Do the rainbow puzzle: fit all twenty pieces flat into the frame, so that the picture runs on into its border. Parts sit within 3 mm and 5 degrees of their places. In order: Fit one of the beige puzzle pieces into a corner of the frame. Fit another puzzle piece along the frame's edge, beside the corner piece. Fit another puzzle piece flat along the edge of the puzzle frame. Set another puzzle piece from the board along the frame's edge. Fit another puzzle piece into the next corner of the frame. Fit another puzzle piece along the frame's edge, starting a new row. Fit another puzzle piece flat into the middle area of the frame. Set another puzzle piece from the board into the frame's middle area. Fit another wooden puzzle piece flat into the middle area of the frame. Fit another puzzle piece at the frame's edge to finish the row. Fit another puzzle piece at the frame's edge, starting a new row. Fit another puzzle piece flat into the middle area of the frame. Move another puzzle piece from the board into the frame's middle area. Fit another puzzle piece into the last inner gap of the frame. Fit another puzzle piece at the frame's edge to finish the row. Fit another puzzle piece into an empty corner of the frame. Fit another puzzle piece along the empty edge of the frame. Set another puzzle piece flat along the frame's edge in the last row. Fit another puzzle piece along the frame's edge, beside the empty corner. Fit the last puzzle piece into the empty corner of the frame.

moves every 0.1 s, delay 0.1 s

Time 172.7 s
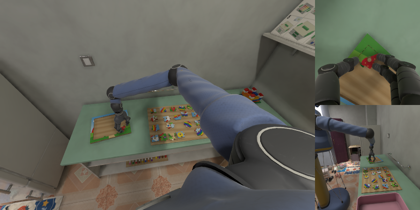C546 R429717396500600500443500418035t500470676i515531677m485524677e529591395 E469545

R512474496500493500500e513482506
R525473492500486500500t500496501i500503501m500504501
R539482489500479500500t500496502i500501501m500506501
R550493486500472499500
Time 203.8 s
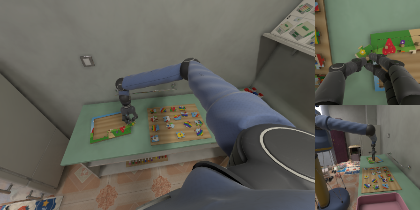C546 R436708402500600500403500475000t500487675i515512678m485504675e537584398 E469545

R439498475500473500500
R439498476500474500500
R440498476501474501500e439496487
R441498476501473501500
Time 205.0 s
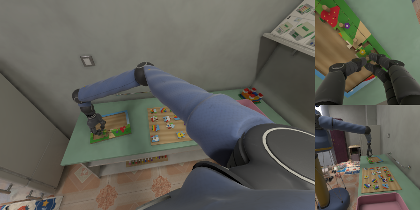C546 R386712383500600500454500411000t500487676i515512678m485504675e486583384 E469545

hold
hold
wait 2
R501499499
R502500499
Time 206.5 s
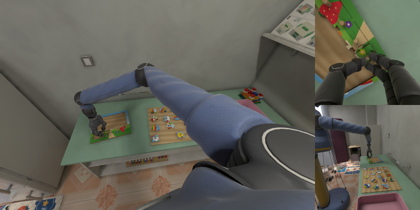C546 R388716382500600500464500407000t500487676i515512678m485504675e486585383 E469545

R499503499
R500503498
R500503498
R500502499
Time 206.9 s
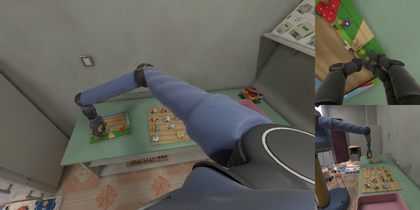C546 R388718382500600500464500407000t500487676i515512678m485504675e485585383 E469545

R500501499
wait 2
Rt500503499i500495498
Rt500501500i500499500
Rt500498500i500502500m500502500
Rt500497500i500503500m500503500
Rt500496500i500504500m500505501
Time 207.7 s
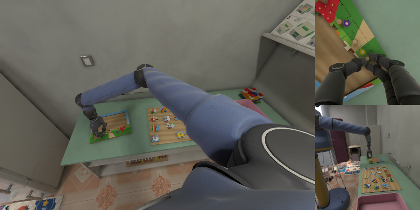C546 R388719382500600500464500407001t500485676i515513678m485505675e485585383 E469545

Rt500491500i500509500m500512501
Rt500485500i500515500m500517502
Rt500484500i500516500m500516502
Rt500486500i500514500m500511502
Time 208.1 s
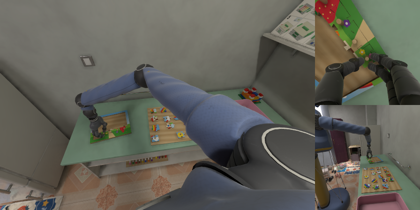C546 R388719382500600500464500407017t500478676i515520678m485515676e485585383 E469545

Ri500509500m500506501
R500499499t500501501i500503501
R500499500i500498501
R500494500
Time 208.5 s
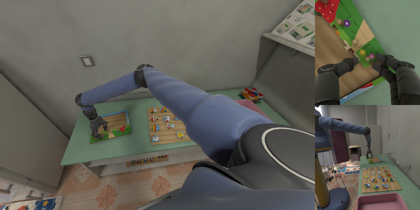C546 R388719382500600500464500407041t500465676i515532677m485525678e485585383 E469545

R500487500t500501500i500495500
R506479502t500503499i500499499m500499500
R518473507t500506498i500496499m500496499
R533477514500501500500t500502500i500499500m500499500
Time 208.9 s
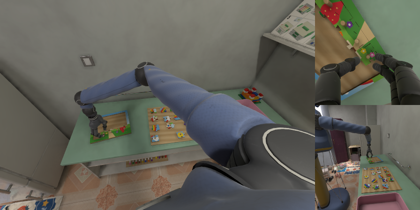C546 R389714383500600500464500407036t500469677i515529678m485526678e487582385 E469545

R547487522500502500500t500504499i500496499m500498499
R556496526500503500500t500500501i500499501m500503501e551494519
R558499527500503500500e552493517
R557499526499502500500t500499501
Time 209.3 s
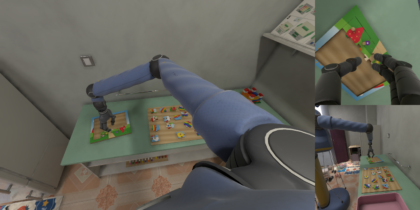C546 R408708392500600501462500408029t500473676i515526677m485524677e507577394 E469545

R557499526499502499500
R557498526500503499500
R558498526500503499500e551495506
R558499527500503500500e551495504
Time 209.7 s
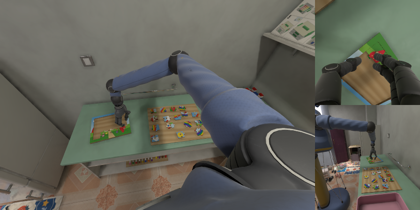C546 R433707404500600500458500409032t500472677i515526678m485526678e531575399 E469545

R557499527500503500500e549495502
R557499526500503500500e548496500
R556498526500502499500e545496498
R558499526500503499500e545497496
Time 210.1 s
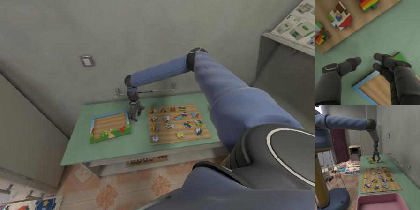C546 R458708417499600500454500411032t500472677i515526678m485526678e553572400 E469545

R557499526500503500500e543497495
R557499526500503500500e543497493
R558498527e541495492
R557498527501503499500e538496491
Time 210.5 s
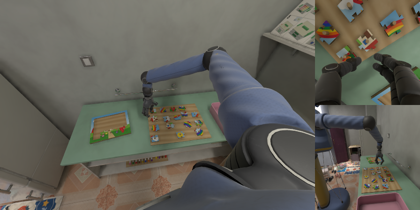C546 R484708429500600500450499413032t500472677i515526678m485526678e574570398 E469545

R557498526500503499500e535497490
R557498526500503500500e533497490
R557498527501503500500e529497491
R554499524500502499500
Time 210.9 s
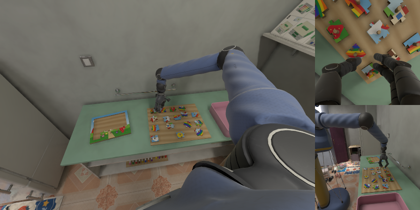C546 R509708442500600500447499415032t500472677i515526678m485526678e591567394 E469545

R548499521500502499500
R538502517501502500500
R528505513501502500500
R518507508
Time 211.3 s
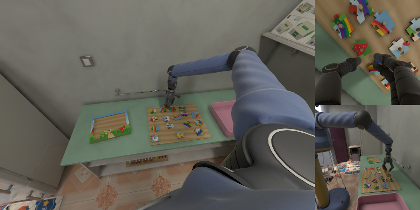C546 R532709452500600500444499417032t500472677i515526678m485526678e602567389 E469545

R507507503
R501505499
hold
hold
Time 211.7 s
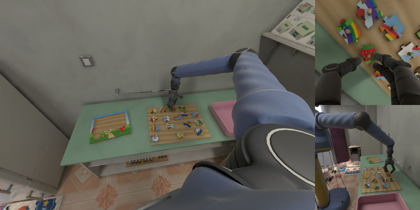C546 R535712454500600500443500418032t500472677i515526678m485526678e602568389 E469545

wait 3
R499498499
hold
R499497498
hold
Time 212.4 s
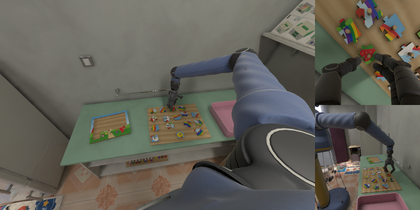C546 R535712454500600500443500418032t500472677i515526678m485526678e602568389 E469545

hold
R499503498t500504500i500495500m500495500
R499508497t500505500i500494500
R499510498t500505500m500494500
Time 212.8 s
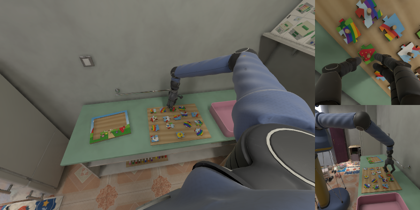C546 R534713454500600500443500418031t500472677i515526678m485526678e601569390 E469545

R499508499t500505500i500494500m500494500
R499505499t500505500i500494500m500494500e492503503
R500502498t500505500i500494500m500494500
R500500498t500505500i500494500m500494500
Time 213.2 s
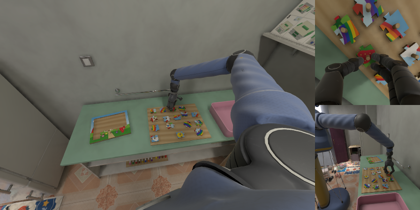C546 R534717453500600500443500418017t500479677i515519679m485519678e600571390 E469545

Rt500505500i500494500m500494500
Rt500505500i500494500m500494500
Rt500505500i500494500m500494500
Rt500501499i500498499m500499499
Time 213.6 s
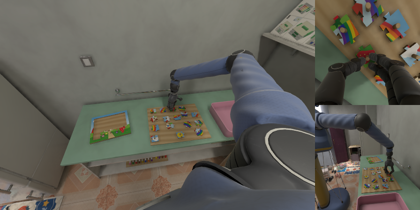C546 R534718453500600500443500418005t500484677i515512679m485512678e599571390 E469545

R500499499t500504498i500496498m500498499
Rt500508496i500493496m500496497
Rt500510495i500491496m500494497
Rt500509496
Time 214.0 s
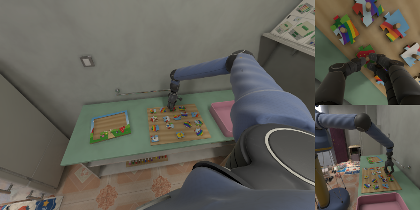C546 R534718454500600500443500418001t500486676i515512678m485508677e599571390 E469545

hold
Rm500499500
hold
R500497499
R500490499
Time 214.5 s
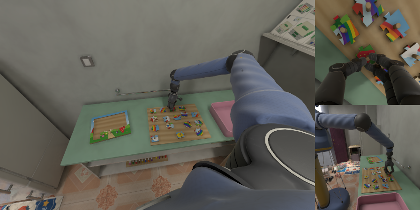C546 R534718453500600500443500418000t500487676i515512678m485504675e599571390 E469545

R497481497
R486475492
R471476486
R456484479
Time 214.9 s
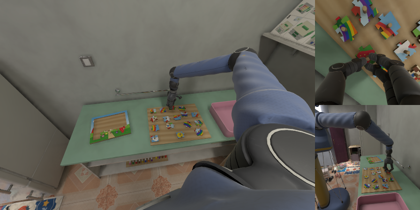C546 R528709450500600500443500418000t500487676i515512678m485504675e600567390 E469545

R445493475500499500500e470502512
R442498473500498499500e464503513
R442498473e463507512
R442498473499499500500e463508510
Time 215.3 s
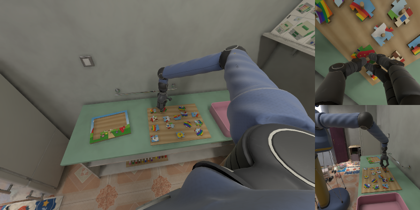C546 R504707439501600501445501417000t500487676i515512678m485504675e587567395 E469545

R442498472499498501500e460508510
R442498472e459507509
R443498472500498500500e456509508
R442498472e456508506
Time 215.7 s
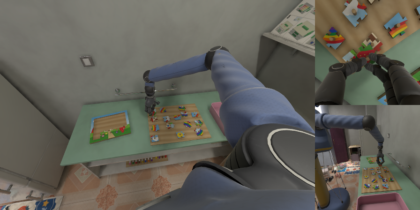C546 R478707427500600500447500415000t500487676i515512678m485504675e569570399 E469545

R442499472500499501500e454508505
R442499472500498500500e453508503
R443498473500498500500e449507502
R442498473
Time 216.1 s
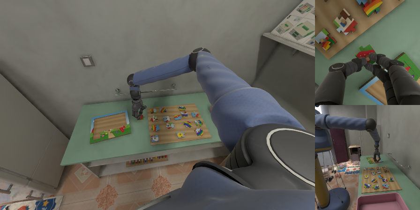C546 R453707415500600500449500414000t500487676i515512678m485504675e548572400 E469545

R442498472500499501500
R442498472500498501500
R443498473e445506493
R443498473501499500500
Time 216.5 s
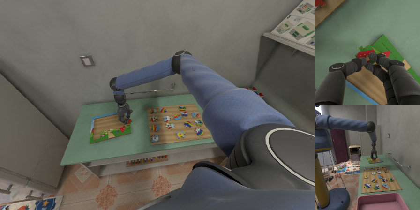C546 R428707404500600499450500413000t500487676i515512678m485504675e525575398 E469545

R442498472501498500500
R442499472
R442498472500498500500
R443499472t500507498i500490496e444504479
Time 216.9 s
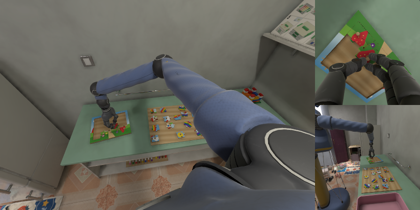C546 R406707393500600500452500412000t500487676i515512678m485504675e507578394 E469545

R443499473501499501500
R449499475501499501500
R457500478
R466503483500499500500
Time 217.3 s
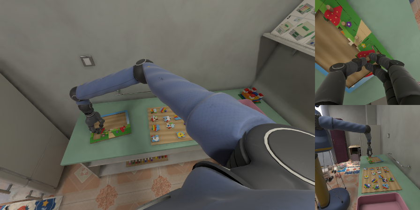C546 R383708382500600500454500411000t500487676i515512678m485504675e485579384 E469545

R475507488
R487508494501499501500
R496506497
R500503498
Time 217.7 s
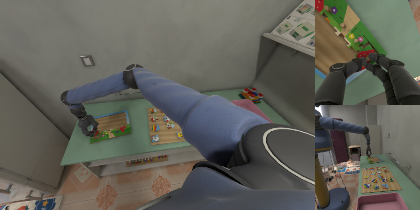C546 R374711379500600500455500411000t500487676i515512678m485504675e474583377 E469545

hold
hold
hold
hold
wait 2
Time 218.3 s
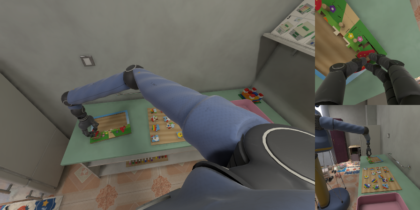C546 R373712378500600500455500411000t500487676i515512678m485504675e473583377 E469545

R501499499
hold
hold
hold
R501503499500497499500
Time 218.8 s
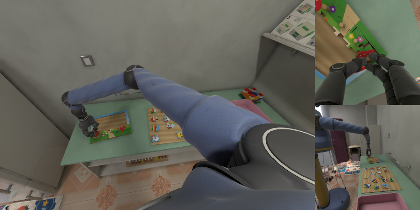C546 R374712378500600500455500411000t500487676i515512678m485504675e474583377 E469545

R503507499500495499500
R503508498500496500500
R502507498
R501506498500499500500
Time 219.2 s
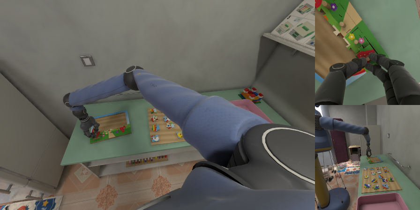C546 R375715378500600500460500408000t500487676i515512678m485504675e474585376 E469545

R500504498
R499503498
R499503499
R500504499
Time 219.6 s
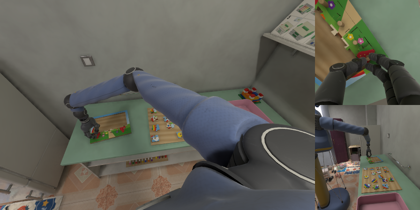C546 R375717378501600500461500408000t500487676i515512678m485504675e473586376 E469545

R501504499
hold
hold
R500502499
R500499499
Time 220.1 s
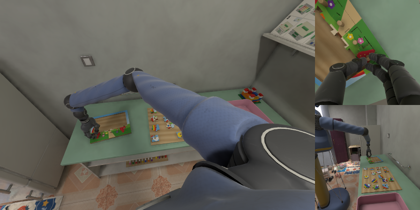C546 R374717379501600500461500408000t500487676i515512678m485504675e472586376 E469545

R501496499
R500492499
R498488500
R496486500e494491498
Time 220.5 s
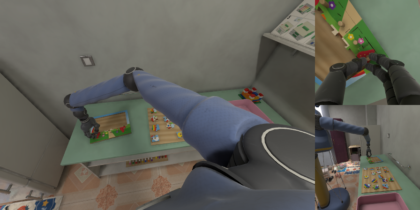C546 R375715378500600500461500408000t500487676i515512678m485504675e473585376 E469545

R496488500
R497492499
R499497499
hold
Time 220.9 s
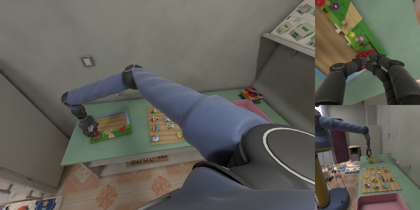C546 R373712379500600500461500408000t500487676i515512678m485504675e472582376 E469545

hold
hold
hold
R503503498499501503500
R506507498498501505500
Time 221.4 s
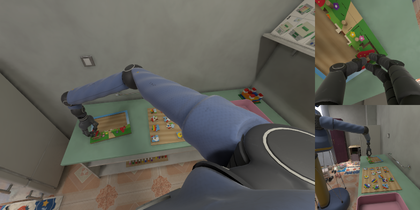C546 R373712379500600500461500408000t500487676i515512678m485504675e474583377 E469545

R506509498498501505500
R503508498498501503500
R501506498
R500504499500500501500
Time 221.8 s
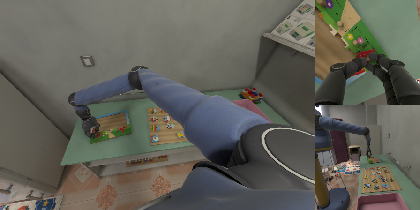C546 R375716378494600497459495409000t500487676i515512678m485504675e479586379 E469545

R500503498
R501503499
R501503499
R500503499
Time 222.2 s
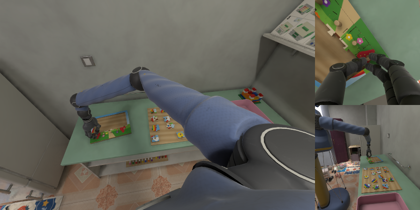C546 R375718378493600497459494409000t500487676i515512678m485504675e480588379 E469545

hold
hold
R499501499501500498500
R499501498502500496500
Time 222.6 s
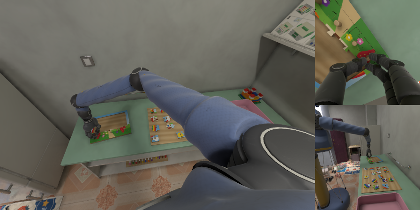C546 R375719379494600497459495409000t500488676i515512678m485504675e478588379 E469545

R499500498502500496500
R499500498502500496500
R499500498502500497500
hold
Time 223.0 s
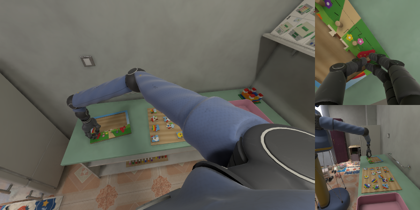C546 R375719378500600500459500409000t500487676i515512678m485504675e473587376 E469545

hold
Rt500505498i500491497
R500500499t500502499i500497499
Rt500499500i500501500m500501500
Rt500498500i500502500m500503500
Rt500497500i500504500m500504500
R500500499t500496500i500505500m500505500
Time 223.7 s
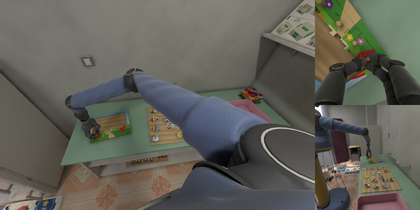C546 R375719378500600500459500409001t500486676i515513678m485505675e473587376 E469545

Rt500486500i500514500m500516502
Rt500483500i500516500m500518502
Rt500483500i500516500
Rt500488500i500512500m500509501
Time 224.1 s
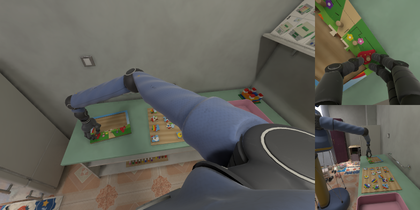C546 R375719379500600500459500409022t500476676i515523677m485517677e473587376 E469545

Rt500493500m500504501
Rt500501501i500500501
R501498499m500502501
R501491500
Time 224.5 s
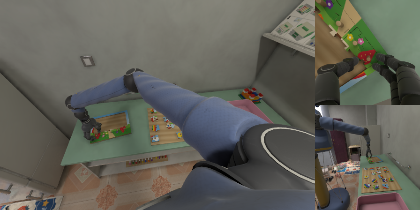C546 R375719378500600500459500409042t500464676i515532677m485525677e473587376 E469545

R502482501t500505500i500496500
R511475506t500503499i500499500m500499500
R523474513500501500500t500506498i500496499m500496499
R538482522t500502500i500499500m500499500
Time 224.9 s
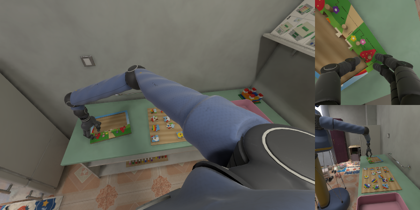C546 R379711381500600501459501409035t500470676i515529678m485526678e481581381 E469545

R549492528t500504499i500497499m500497499e542492523
R553497531500501500500t500499500i500500501m500501500e545494522
R553498530t500500501i500499501m500502501e546494520
R553500530499501499500t500499501m500503501
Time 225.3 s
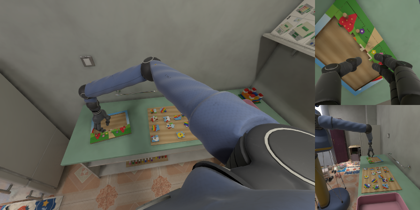C546 R397708392500600501458501409029t500473676i515527677m485524677e496578389 E469545

R552499531499501499500
R552498531500501500500m500501500
R553498530500501500500
R554499530e545495508
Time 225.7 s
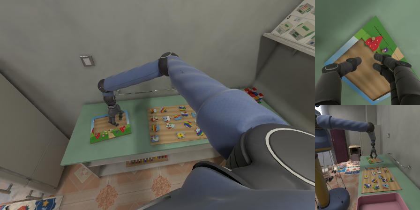C546 R423708408500600500456500410032t500472677i515527678m485526678e524575398 E469545

R553499530500501499500e542493506
R552498531e542494504
R552499530500502500500e541496503
R553499530
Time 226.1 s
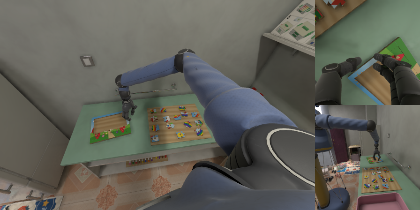C546 R443708420500600500456500410032t500472677i515526678m485526678e538573400 E469545

R553499530
R553498531500501499500
R552498530e532496498
R547499527501501500500e528496498
